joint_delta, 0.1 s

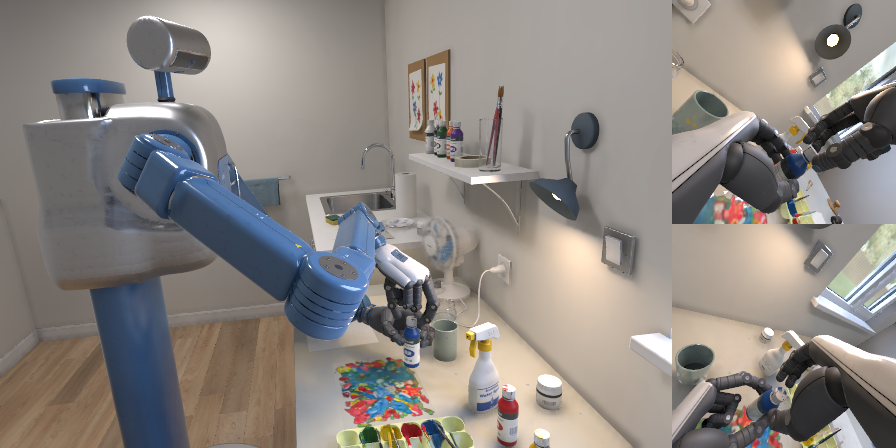R joints 58 41 -80 122 28 -108 109, 628 -181 221, 1 -1 -100, 79 -61 2, 49, tips 21 31 177, 33 101 178, 9 102 178, -14 57 94, -30 56 84. L joints 24 23 -65 87 33 11 87, 628 -176 147, -5 -100 -3, -100 5 0, 34, tips 22 -40 176, 33 -95 178, 8 -95 178, -14 -61 79, -31 -59 72. Torso joints 509. Camera 363 -1206 754, 8 96 -26, 99 -10 -7

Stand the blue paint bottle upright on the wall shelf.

R521535508531523515468499t500500500i500500500m500501500r500500499l500500501 L500502501504501497500485t505463487i499522493m500515494r499500500l501500501
